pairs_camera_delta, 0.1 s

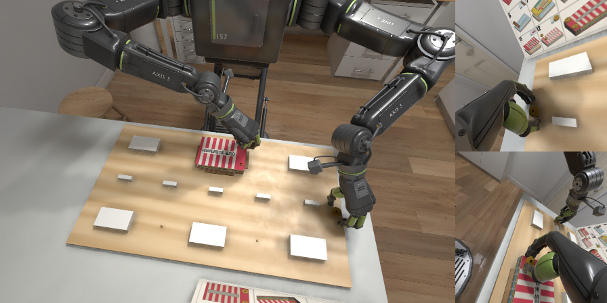R 49 -30 708, -2 53 85, 94 31 -17, 14, tips 17 33 123, 23 60 124, 8 65 126, -10 40 59, -21 39 54. L 301 165 622, -2 54 84, -38 -78 49, 40, tips 15 -19 124, 24 -74 125, 6 -74 125, -10 -40 66, -22 -39 60. Base. Camera 636, 2 -54 -84

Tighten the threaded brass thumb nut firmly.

R: position x=+1 y=+1 z=+0 rotation rx=-0.1 ry=+8.2 rz=+12.9 grip=-14 thumb thumb_x=-1 thumb_y=+20 thumb_z=-8 index index_x=-1 index_y=-7 index_z=-3 middle middle_x=-2 middle_y=-15 middle_z=-6 ring ring_x=+0 ring_y=+1 ring_z=-2 little little_x=+0 little_y=+1 little_z=-2 | L: position x=+0 y=+0 z=+0 index index_x=+0 index_y=+0 index_z=+0 middle middle_x=+0 middle_y=+0 middle_z=+0 ring ring_x=+0 ring_y=+0 ring_z=+0 little little_x=+0 little_y=+0 little_z=+0 | base forward=+0 left=+0 turn_left=+0.0
